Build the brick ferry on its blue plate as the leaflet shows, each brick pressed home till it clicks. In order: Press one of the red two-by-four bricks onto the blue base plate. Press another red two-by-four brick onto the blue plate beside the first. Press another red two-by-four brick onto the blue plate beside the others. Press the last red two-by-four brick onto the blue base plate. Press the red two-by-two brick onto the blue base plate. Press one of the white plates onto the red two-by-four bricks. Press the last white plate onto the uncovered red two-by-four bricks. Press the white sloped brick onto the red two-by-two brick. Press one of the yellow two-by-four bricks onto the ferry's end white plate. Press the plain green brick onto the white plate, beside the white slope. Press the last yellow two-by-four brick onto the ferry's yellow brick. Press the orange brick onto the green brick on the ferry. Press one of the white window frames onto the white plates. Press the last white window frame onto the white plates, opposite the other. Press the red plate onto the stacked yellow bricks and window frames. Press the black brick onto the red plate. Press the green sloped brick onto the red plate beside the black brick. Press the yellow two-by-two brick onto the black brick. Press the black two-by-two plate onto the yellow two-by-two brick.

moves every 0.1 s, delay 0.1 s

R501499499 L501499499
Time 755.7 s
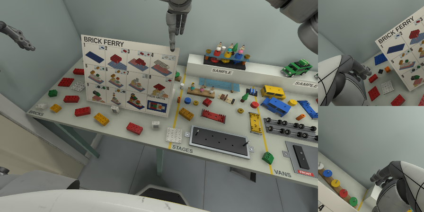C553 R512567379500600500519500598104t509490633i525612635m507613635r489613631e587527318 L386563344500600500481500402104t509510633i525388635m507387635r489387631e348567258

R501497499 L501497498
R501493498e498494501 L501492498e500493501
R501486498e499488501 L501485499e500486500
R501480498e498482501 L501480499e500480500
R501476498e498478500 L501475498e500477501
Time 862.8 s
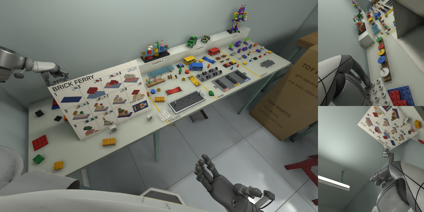C553 R540592267474405518425531558104t509490633i525612635m507613635r489613631e570620156 L360636394498600505423502436029t514482623i517422623m507452568r489454560e365549305

hold
hold
L500498499
Le499506500
Le498508498
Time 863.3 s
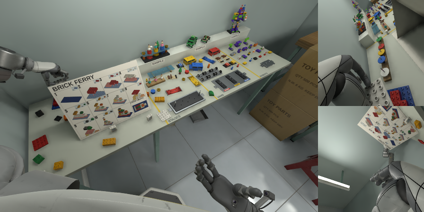C553 R540592267474405518425531558104t509490633i525612635m507613635r489613631e570620156 L360637394498600506423502436029t514482623i517422623m507452568r489454560e364550304

Le497511497
hold
hold
hold
hold
L498498505500491500500
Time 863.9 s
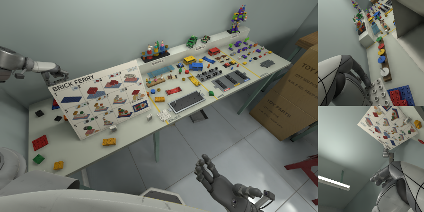C553 R540592267474405518425531558104t509490633i525612635m507613635r489613631e570620156 L360637394498600506423502436029t514482623i517422623m507452568r489454560e363552303

L495499511500482500500
L493500513500477500500
L491501512500474500500
L489504509500472500500
L488507506500472500500
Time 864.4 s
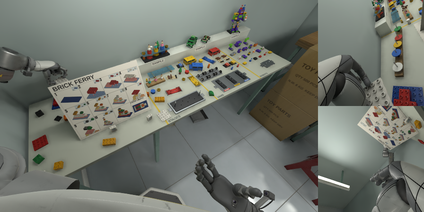C553 R540592267474405518425531558104t509490633i525612635m507613635r489613631e570620156 L355638400496600504452501412029t514482623i517422623m507452568r489454560e363550303

L487511500500472499500
L486515495500472499500
L484520488500472499500
L483524481500473499500
L484528477500475499500
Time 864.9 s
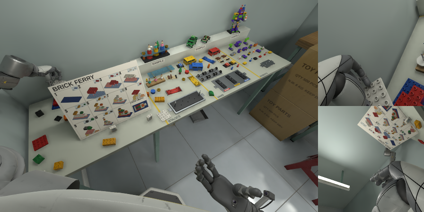C553 R540592267474405518425531558104t509490633i525612635m507613635r489613631e570620156 L348645399498600501498501400029t514482623i517422623m507452568r489454560e362548302

L486530477500479499500
L491528482499485499500
L496523489499491500500
L499513495500496501500
hold
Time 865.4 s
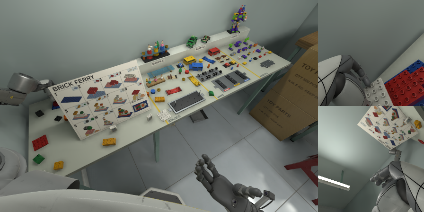C553 R540592267474405518425531558104t509490633i525612635m507613635r489613631e570620156 L342662389500600500532499405029t514482623i517422623m507452568r489454560e362554300

hold
hold
hold
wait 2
L500498500
hold
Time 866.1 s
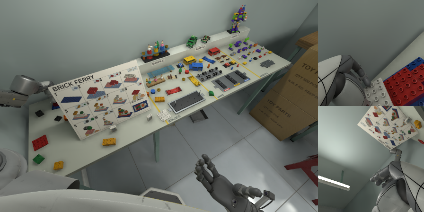C553 R540592267474405518425531558104t509490633i525612635m507613635r489613631e570620156 L342662389500600500533500405029t514482623i517422623m507452568r489454560e362554300

hold
hold
L502503499500498499500
L502507498500497499500
L501507498
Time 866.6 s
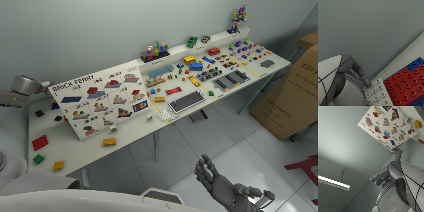C553 R540592267474405518425531558104t509490633i525612635m507613635r489613631e570620156 L342663389500600500534500406029t514482623i517422623m507452568r489454560e362555301

L501504499
L501503499
L501503499
L501506499
L500510499
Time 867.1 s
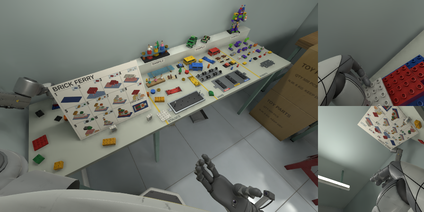C553 R540592267475405517425531558104t509490633i525612635m507613635r489613631e569620156 L342665390500600500535500406030t514482623i517422623m507452568r489454560e362557301

L500513499
L501517498
L501520498
L501523499
L501522498
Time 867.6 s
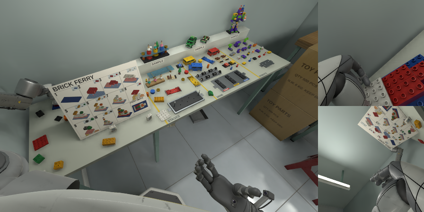C553 R540592267475405517425530559104t509490633i525612635m507613635r489613631e568620157 L340667391500600501536501407031t514484621i518423621m507452568r489454560e362561303

L501522498
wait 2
L501524498
L501526498
L501526498
hold
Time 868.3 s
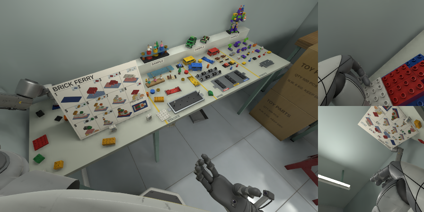C552 R540592267475405517425530559104t509490633i525612635m507613635r489613631e568620158 L340667391501600501536501407031t514484620i518422620m507452568r489454560e361562303

hold
L501527498
L502528498
L502528498
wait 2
L502513499t500496502i500503501
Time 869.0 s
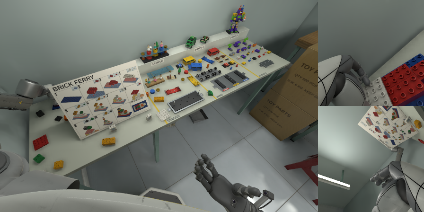C552 R539592267475405517425530559104t509490633i525612635m507613635r489613631e567620158 L339667392501600501536500407031t514484620i518422620m507452568r489454560e361562304

L502501499t500501500i500501500
L501499499t500502500i500500499
L501498498
L502490497t500501502i500498501
L502483498t500502502i500498502
